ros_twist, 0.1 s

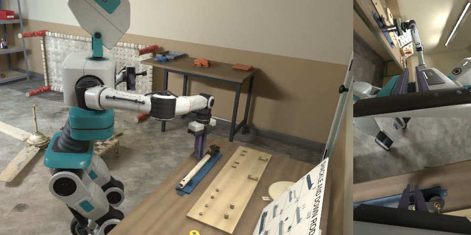R 515 -202 24, -1 0 -100, 85 53 -1, 14. L 232 149 239, 5 -100 0, -1 0 100, 24. Base. Camera 168 -1369 701, 18 91 -38, 98 -17 6

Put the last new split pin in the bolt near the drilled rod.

right_twist: {linear: {x: 0.000, y: -0.003, z: -0.030}, angular: {x: 0.00, y: 0.00, z: 0.00}}
right_gripper: {position: 0.014}
left_twist: {linear: {x: 0.000, y: 0.000, z: 0.000}, angular: {x: 0.00, y: 0.00, z: 0.00}}
left_gripper: {position: 0.024}
cmd_vel: {linear: {x: 0.000, y: 0.000}, angular: {z: 0.00}}
